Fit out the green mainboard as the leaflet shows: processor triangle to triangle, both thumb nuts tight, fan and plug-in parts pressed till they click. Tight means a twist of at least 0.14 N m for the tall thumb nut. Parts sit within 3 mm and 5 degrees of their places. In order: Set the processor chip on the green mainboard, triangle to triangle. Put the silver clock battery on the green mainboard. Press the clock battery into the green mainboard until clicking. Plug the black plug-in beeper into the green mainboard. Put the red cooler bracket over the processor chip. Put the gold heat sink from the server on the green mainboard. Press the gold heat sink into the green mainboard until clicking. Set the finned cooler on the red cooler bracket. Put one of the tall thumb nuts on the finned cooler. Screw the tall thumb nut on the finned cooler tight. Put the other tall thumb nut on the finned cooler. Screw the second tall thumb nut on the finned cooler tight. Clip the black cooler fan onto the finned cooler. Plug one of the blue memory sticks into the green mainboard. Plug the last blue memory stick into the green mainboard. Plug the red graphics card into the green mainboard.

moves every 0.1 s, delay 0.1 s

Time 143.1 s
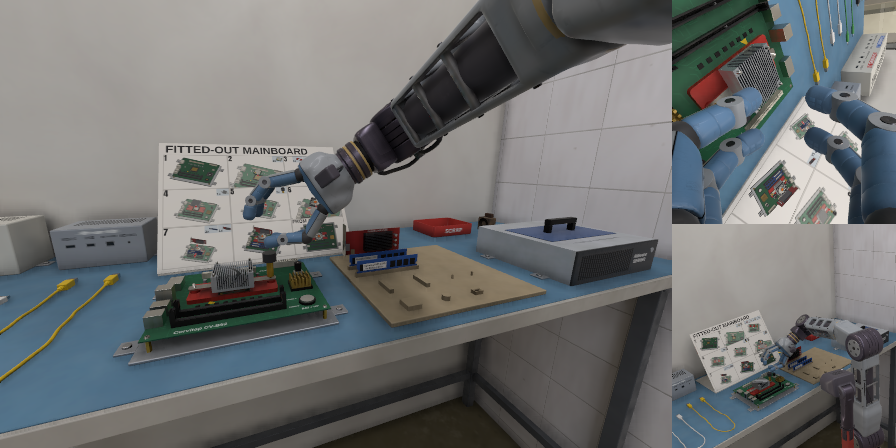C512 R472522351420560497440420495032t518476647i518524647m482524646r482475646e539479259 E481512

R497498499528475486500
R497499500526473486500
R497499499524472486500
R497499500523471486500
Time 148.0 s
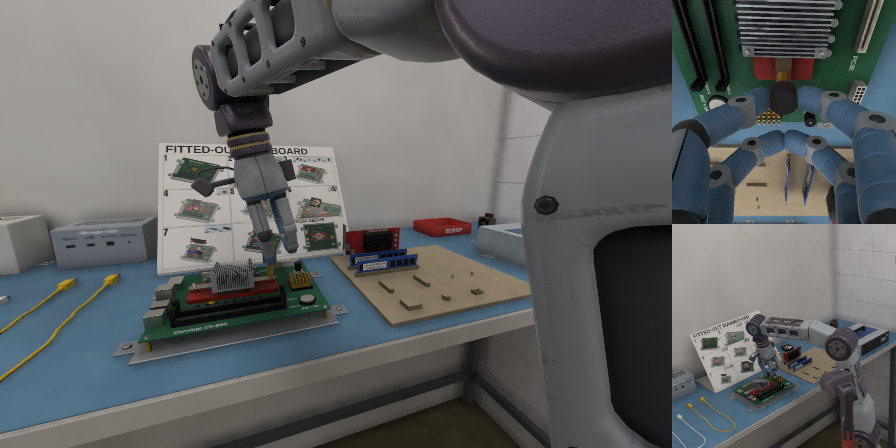C512 R476533352520598507467500594016t518484646i518516646m482506643r482494643e525482276 E481512

Rt500512495m500493497
R500500500i500483493
R500500499500505500500m500494497r500506497
R500500497500527500500
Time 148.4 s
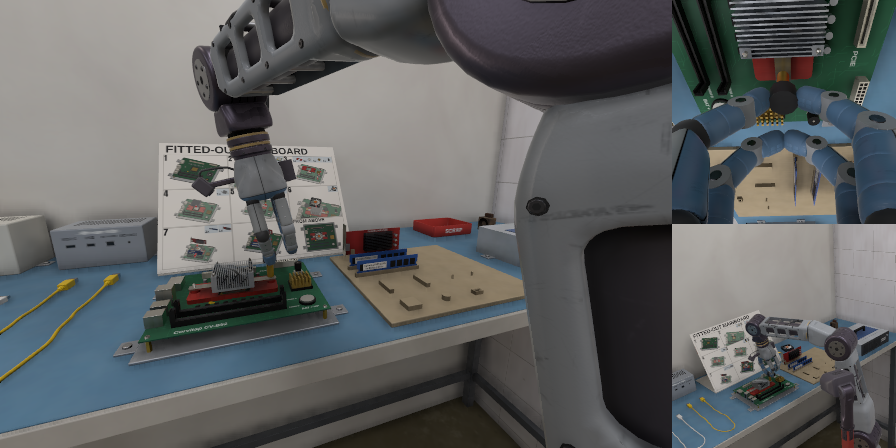C512 R476533352520598506470500595016t518484646i518516646m482506643r482494643e525482276 E481512

R500500494500549500500
R499500493500562501500t500512496i500484494
R498500493500564501500
R496500494500564500500
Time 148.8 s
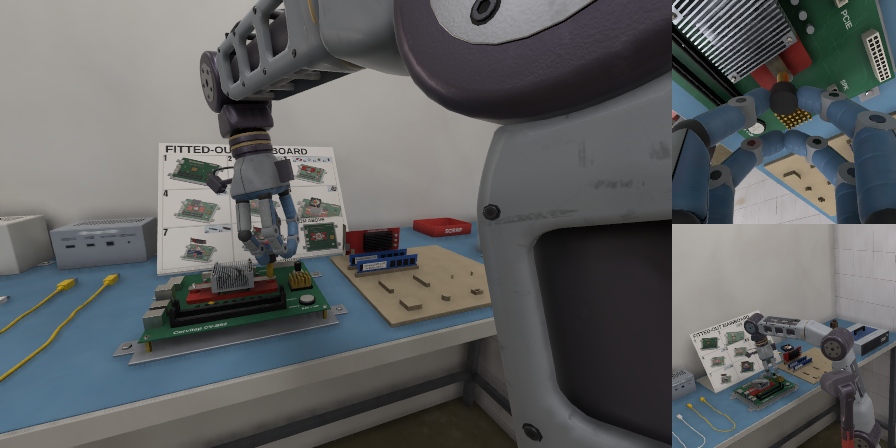C512 R475533349518598491543500590016t518484647i518516646m482506643r482494643e523483281 E481512

R495500494500564500500
R494500496500565500500t501511495i499485494m500495498r500504498
R493500497500565500500t501509496i499486495m500497499r500503499
R493500499500564500500i499487495m500498499r500502499
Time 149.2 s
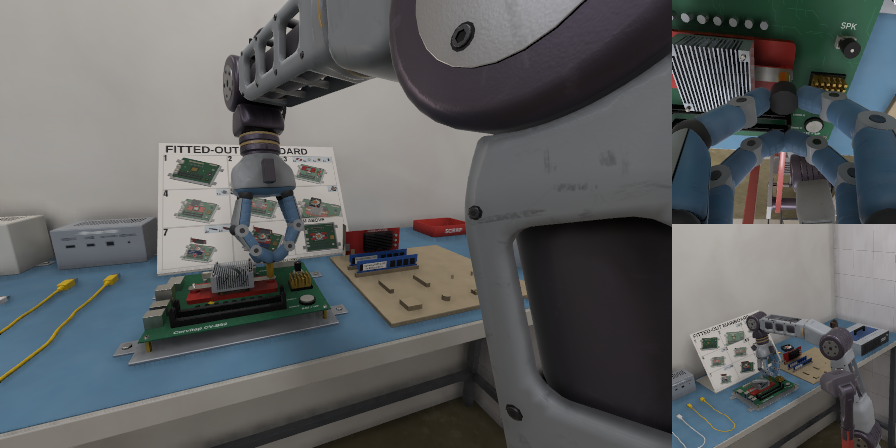C512 R473533347505598480597500523016t518484647i518517646m482506643r482493643e524483282 E481512

R493500500500564500500t500508497i499488496
R493500502501565500500t500509497i499487495m500497499r500503499
R493500503501559500500t500510496i499485495m500495498r500505498
R496500502500537501500t500511496i499485494
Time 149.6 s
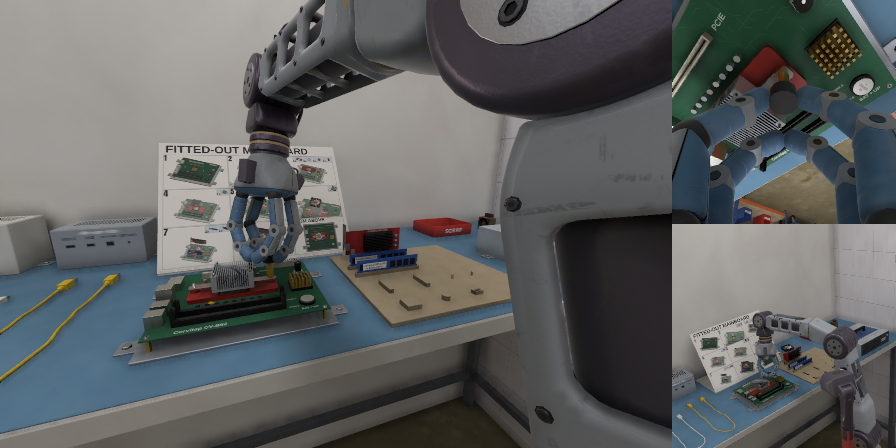C512 R469533348488598484580500441016t518484647i518517646m482506643r482493643e527482278 E481512

R499500501500515501500i499485494
Ri499485494
Rt500510496i499486495m500496498r500504498
Ri499487495
Rt500505498i500494498m500498499r500502499
R500499499t501500500i500499500m500500501r500500501
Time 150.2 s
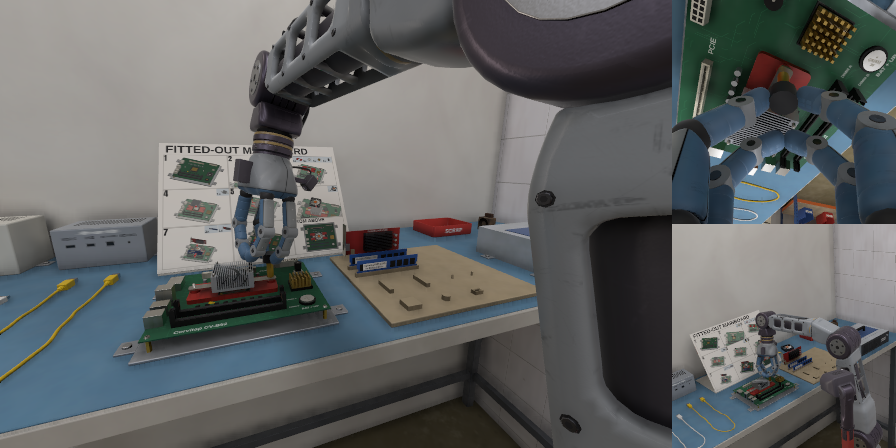C512 R469533348485598485572500431017t518483647i518517646m482506643r482493643e528481277 E481512

R500499499500499500500t500499500i500501500m500501500r500499500
hold
R501499499500483500500t499500500i500501500m500501500r500499500
R504498498500460499500t500499500i500502500m500502500r500498500
R506498498500443499500t500495500i500505500m500507501r500493501
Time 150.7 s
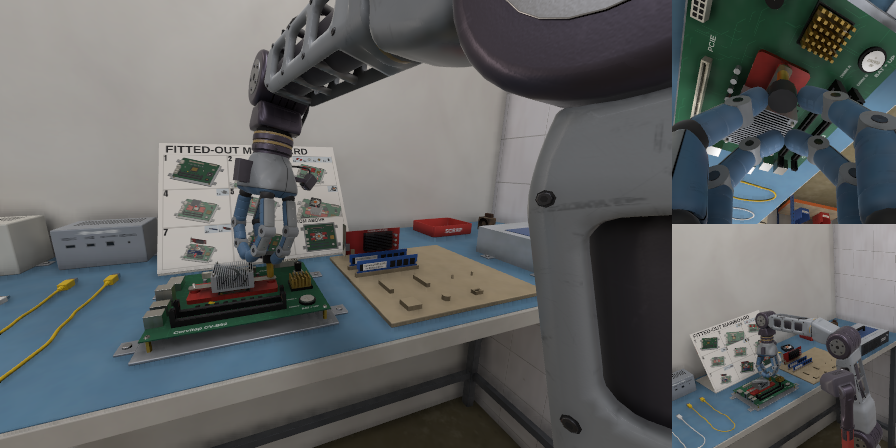C512 R469533348488598483582500442021t518482647i518518647m482508644r482492644e527482279 E481512

R507499498499437499500t500493500i500508500m500513502r500488502
R507499500499436500500t500496499i500505500m500513502r500488502
R507500501499435500500i500502500m500510502r500491502
R507500503500435500500r500494501
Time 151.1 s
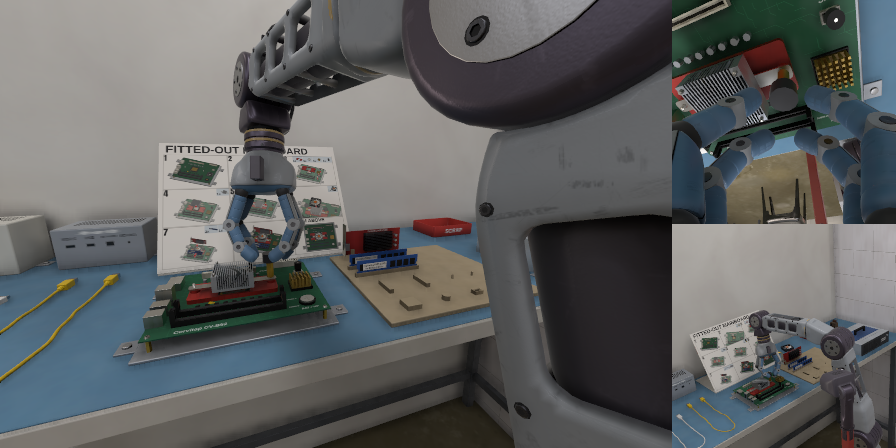C512 R473532347505598480597500524033t518476647i518525647m482520646r482481645e523483282 E481512

R506500504500436499500
R505500506500436499500
R504500507500436500500m500501500
R502500508500436500500
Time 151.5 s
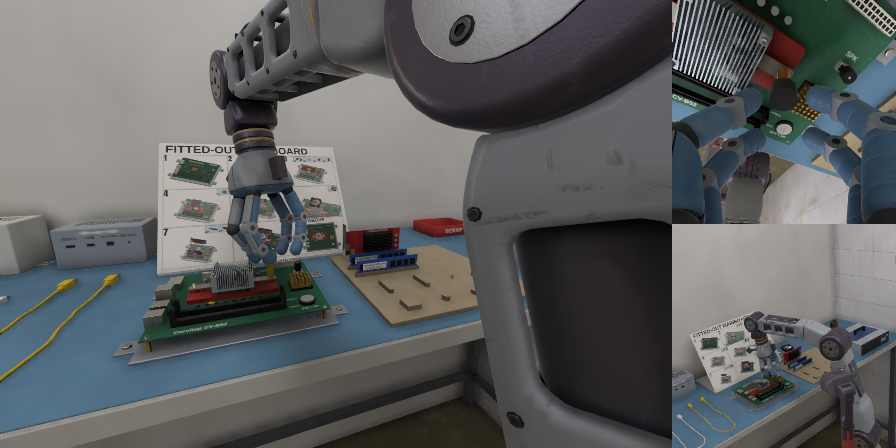C512 R475532349519598492542500591032t518476646i518524647m482523647r482477646e523483280 E481512

R501499507500436500500
R498499507500435499500
R497500507500435499500
R495500506500436500500
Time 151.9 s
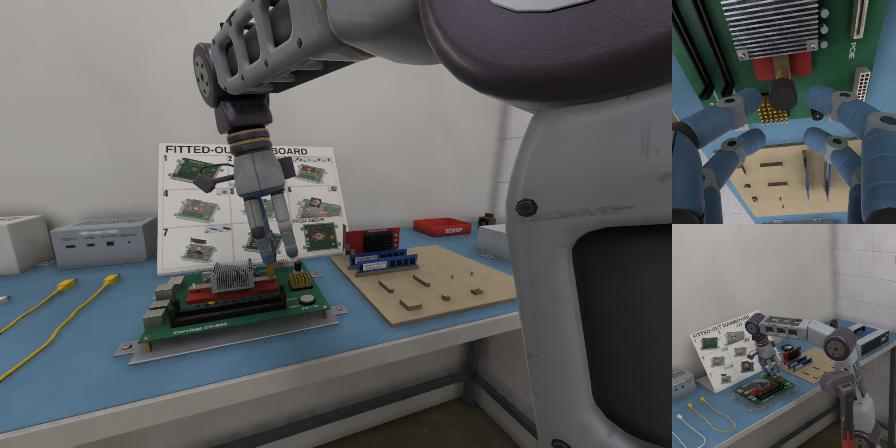C512 R475532353519598509456500590032t518476646i518524647m482524647r482476646e526481275 E481512

R495500505500436500500
R494500503500436500500
R493500502500437500500
R493500500500438500500
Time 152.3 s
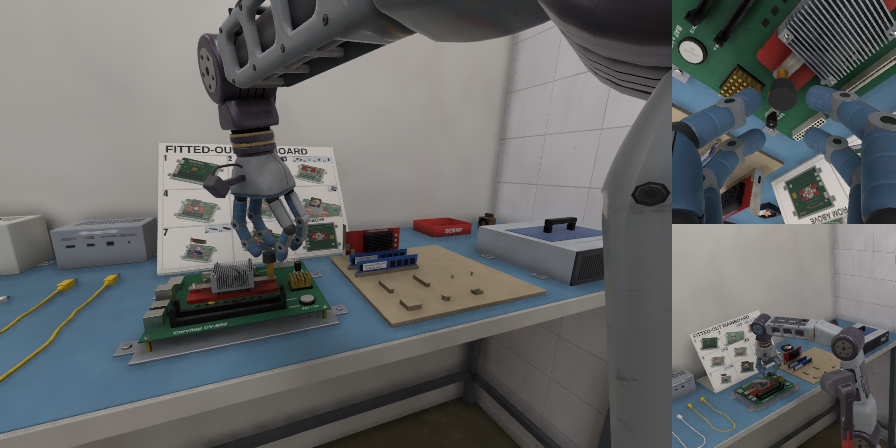C512 R472532355504598520403500523032t518476646i518524647m482524647r482476646e531480269 E481512

R493500499500439500500
R493500498500439499500
R494500496500439499500
R495500495500438500500
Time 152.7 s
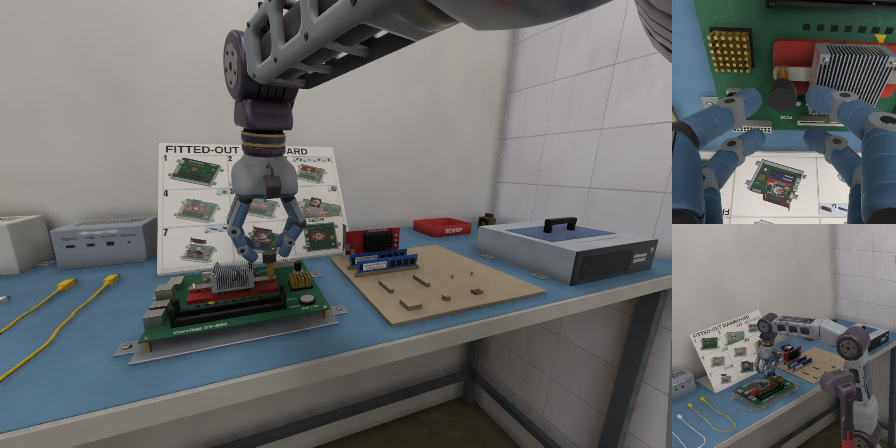C512 R469532354488598517418500442032t518476646i518524647m482524647r482476646e533480268 E481512

R496500494500438500500
R497501494500438500500
R499501493500438500500
R500503493499444499500
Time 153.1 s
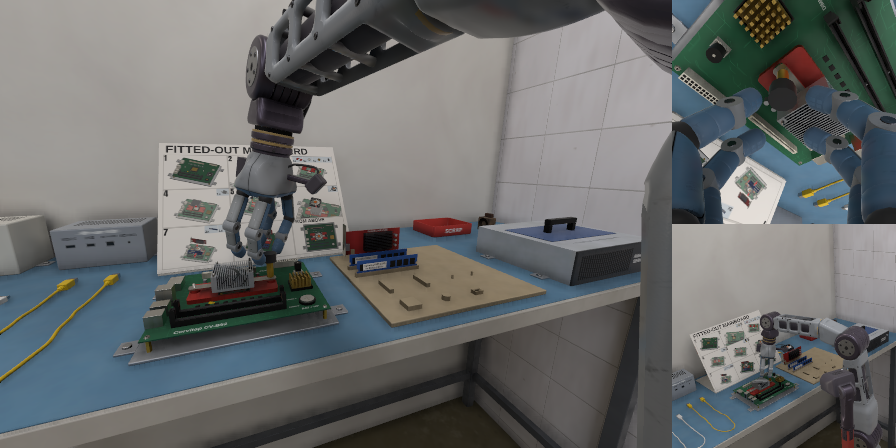C512 R468532351479598502490500401032t518476646i518524647m482524647r482476646e532480271 E481512

R501502495500465500500
R500501499500486500500
hold
hold
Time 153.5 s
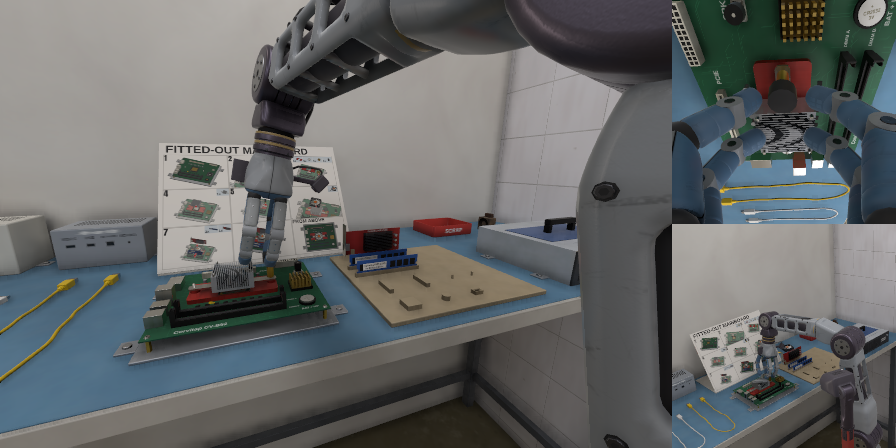C512 R468533350480598494531500405032t518476646i518524647m482524647r482476646e531481274 E481512

R500500499500501500500i500499500
R500501500t500503500i500495500m500496500r500503500
R500501500500501500500t500507500m500495500r500507500
R500500500500501500500i500495500r500509500
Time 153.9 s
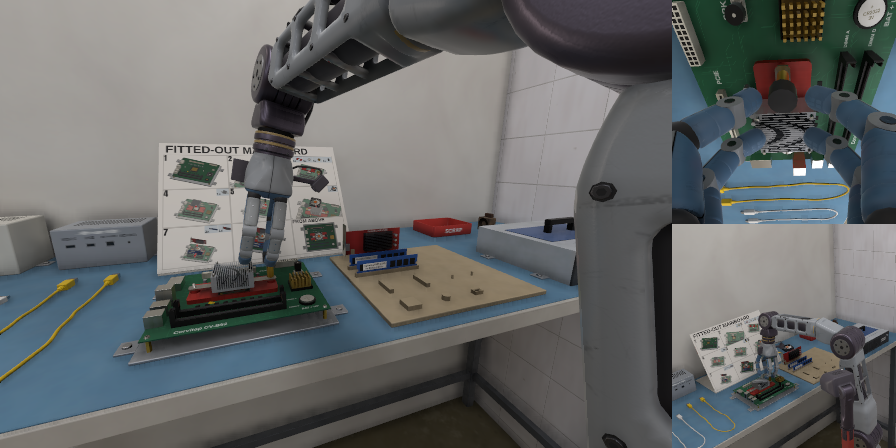C512 R468533350480598494531500405028t518478646i518522647m482522647r482478646e531481273 E481512

R500500500500501500500i500495500m500495500r500504500
R500500501500505500500t500499500i500495500m500495500r500504500
R500501503500526500500t501500500i500498500m500498500r500499500
R500501505500548500500t500512496i500483493m500485494r500516494
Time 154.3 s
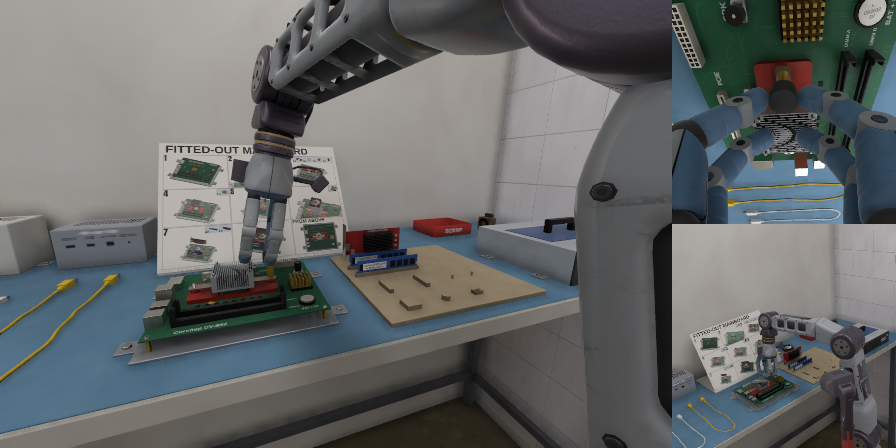C512 R468533350480598495525500403020t518482646i518518647m482516647r482484646e531480272 E481512

R500500507500560500500t500524489i500468482m500470483r500531483
R502500507500561500500t500530484i500461475m500464477r500537476
R504499506501561500500t500526486i500465479m500476485r500524484
R505499505501562501500t500524488i500467482m500479488r500521488
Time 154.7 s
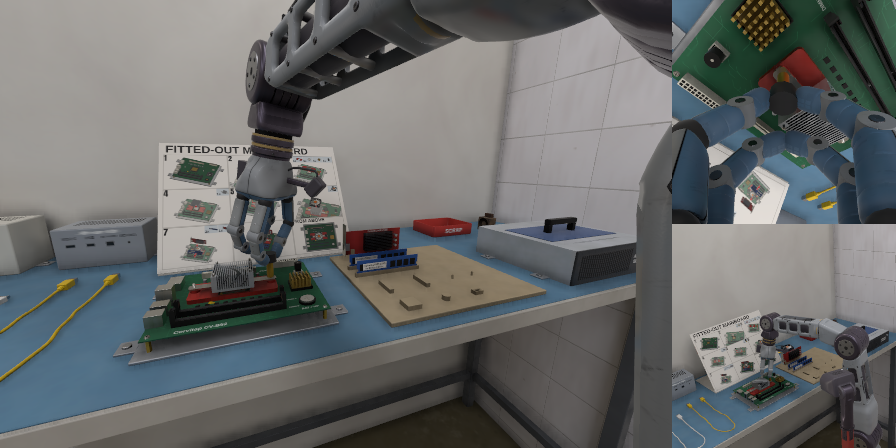C512 R468534353483598510448500415015t518484646i518515646m482506641r482496641e533480268 E481512

R506499504500562501500t500522489i500468483m500480489r500520489
R507499503500562500500t500522490i500470484m500481490r500519490
R507499501500561500500t500521490m500482490
R507499500500561500500t500521491i500471486m500482491r500518491
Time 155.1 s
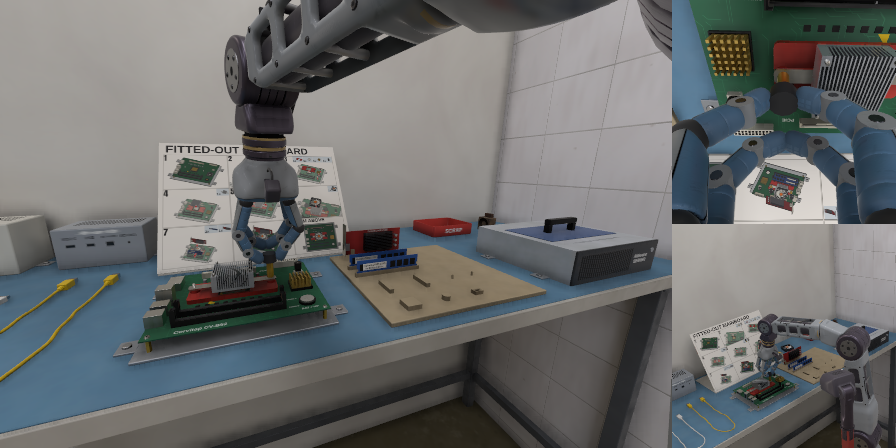C512 R471534355497598520401500483015t518484646i518516646m482506642r482496642e532480268 E481512

R507499498500562500500t500520491m500483491r500517491
R507499497500564500500i500472487m500484492r500516492
R506499496500564500500t501518492i500474487m500485492r500515492
R505499494500564500500t501517493i500475489m500487494r500513494
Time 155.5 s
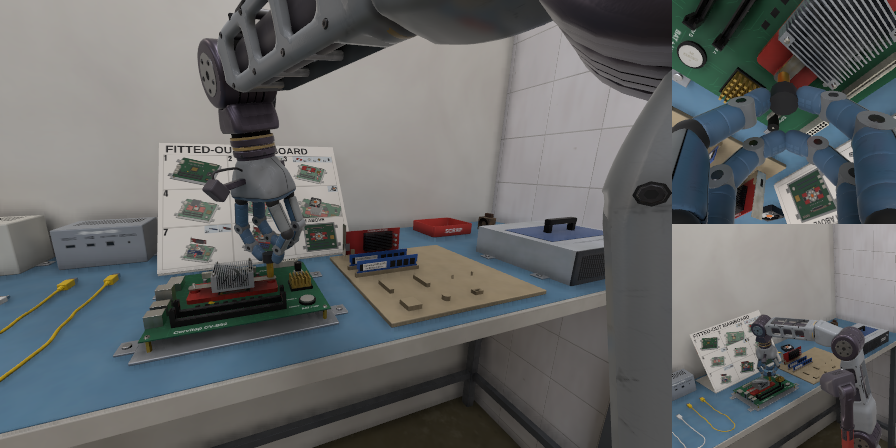C512 R474534354513598516423500564015t518485646i518516646m482506642r482496642e528481273 E481512

R503499493500565500500t500516493i500477489m500488494r500512494
R502500493500565500500t500515494i500478491m500489495r500511495
R500500493500564501500t500514494i500479491m500490495r500509495
R498499493501564501500t500513495i500481492m500492496r500508496
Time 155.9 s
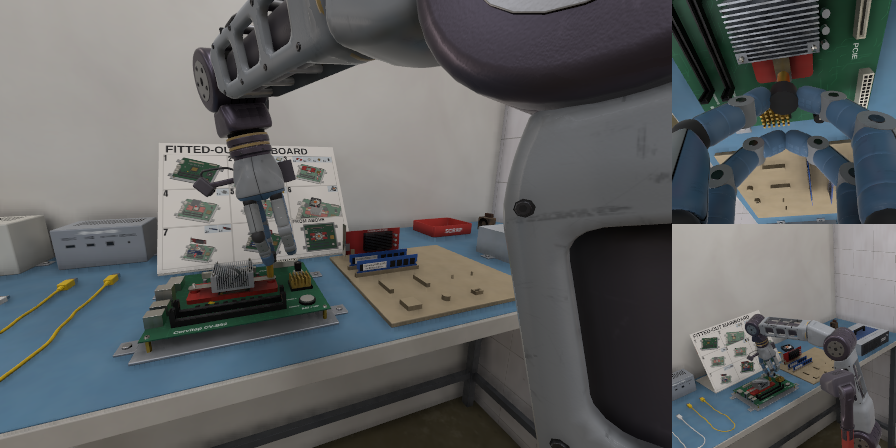C512 R476534351521598500501500600016t519484646i518516646m482507643r482495643e523482279 E481512

R497500493500565500500t500512495i500482493m500493497r500507497
R495500494500565500500i500483493r500506497
R494500495500564500500m500494497
R493500496500564500500t500511496i500484494m500494498
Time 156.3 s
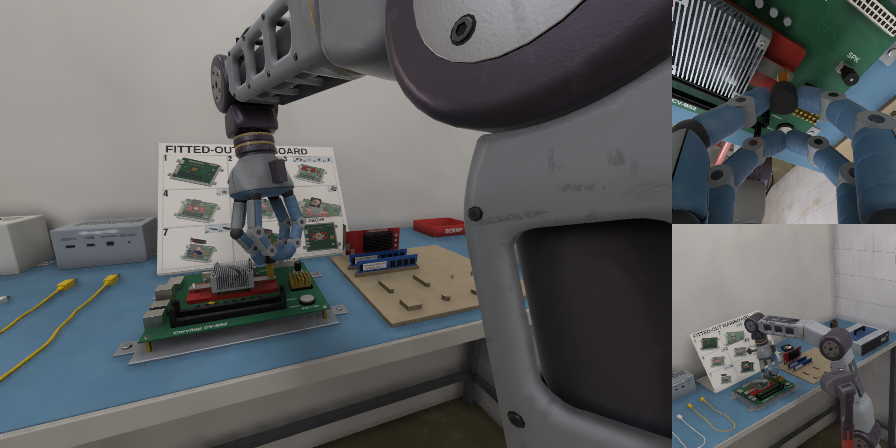C512 R474534348513598484578500562016t518484646i518516647m482507643r482495643e523483282 E481512

R493500498500564501500r500505498
R493500500500564501500m500495498
R493500501500564500500i500484494
R493500502500564500500t500510496i500485494
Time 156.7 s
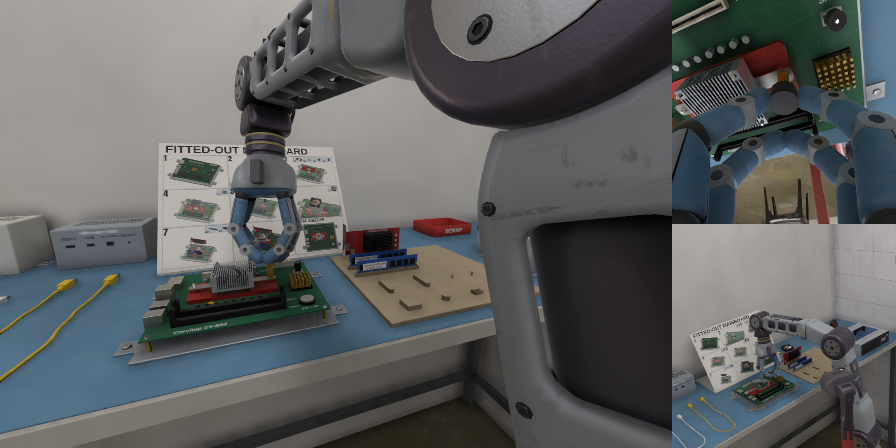C512 R471533347495598479598500479016t518484647i518516647m482507643r482495643e526482280 E481512

R495500502500549500500i500486495m500496498r500504498
R497500501500526500500
R499500500r500503498
Rr500504498
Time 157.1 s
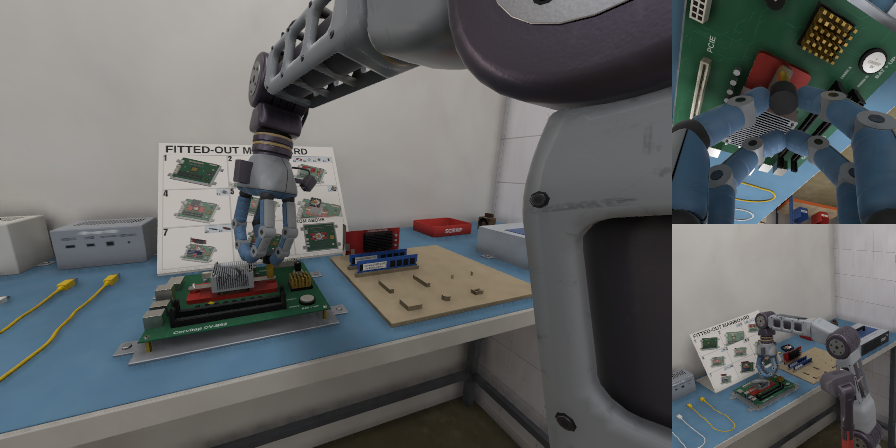C512 R469533348486598485572500430016t518484647i518516647m482507643r482495643e528481277 E481512

hold
Rt500508497i500490496m500497498r500503498
R500499500t500502499i500497499m500499500r500501500
R500499500500498500500t500499500i500501500m500501500r500499500
R500499499
R501499499501493500500t500499500m500501500r500499500
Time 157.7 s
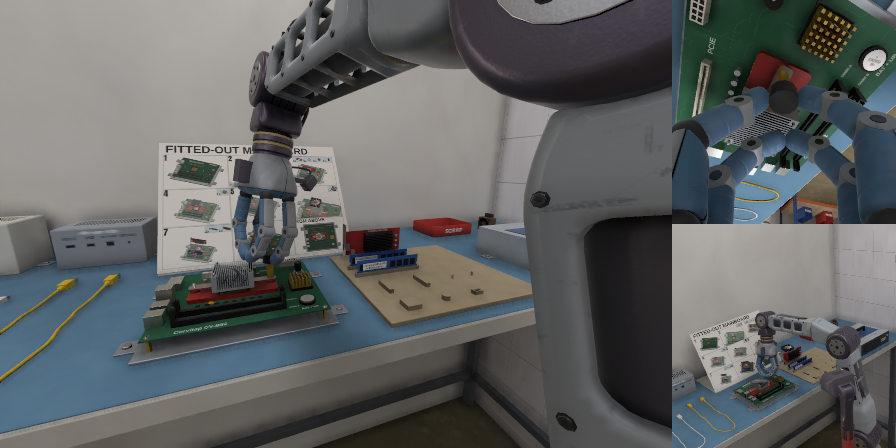C512 R469533348486598484572500431020t519482647i518518647m482508643r482493643e528481277 E481512

R503498498501472500500t500499500i500501500m500501500r500499500
R505498497500450499500t500497500i500503500m500503500r500497500
R506499498499438499500t500493500i500507500m500510502r500488502
R507499499499436499500t500494500m500512503r500486503
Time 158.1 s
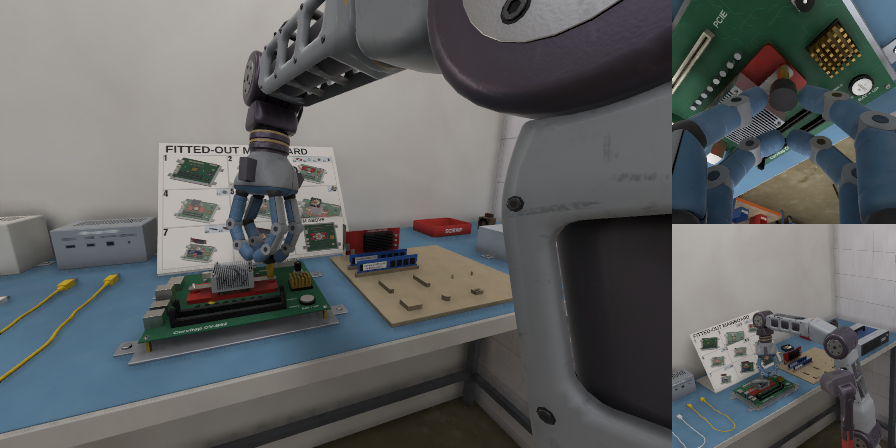C512 R471533347496598480598500481026t519479647i518521647m482512644r482490644e525482281 E481512

R508500501500436500500t500497500i500504500m500511503r500488503
R507500502500436500500i500501500r500493502
R507499504500436500500m500504501r500496501
R505500505500435499500
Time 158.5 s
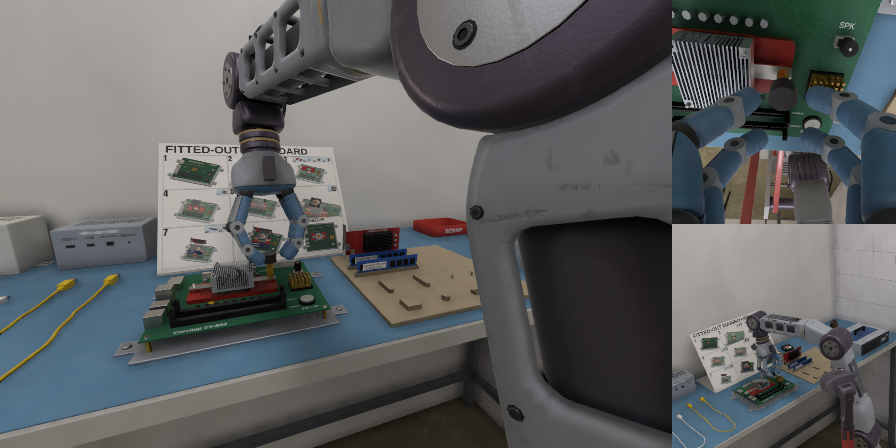C512 R474533348513598484577500564033t519475647i518524647m482522647r482478647e523483282 E481512

R505500506500435499500m500502500
R502500507500436499500r500499500
R501499508499436500500
R500499507499436500500
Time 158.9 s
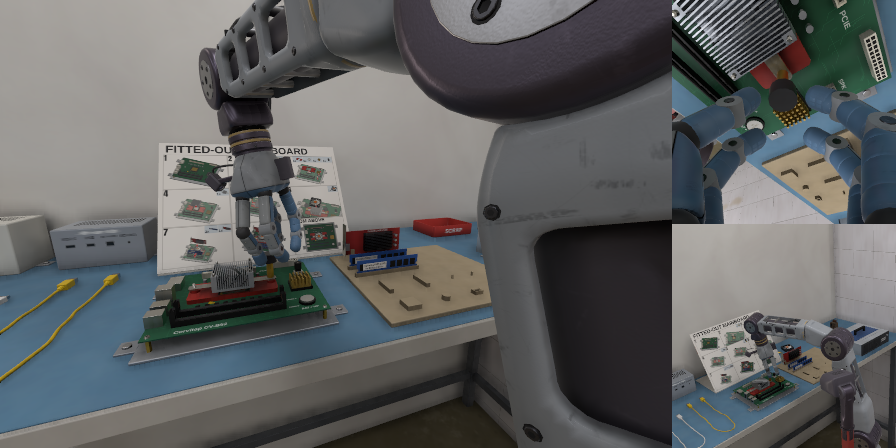C512 R476532351521598500499500600033t519475647i518524647m482524647r482476647e524482278 E481512

R498500507500436500500
R497500506500436500500
R495500506500435499500
R494500504500436500500
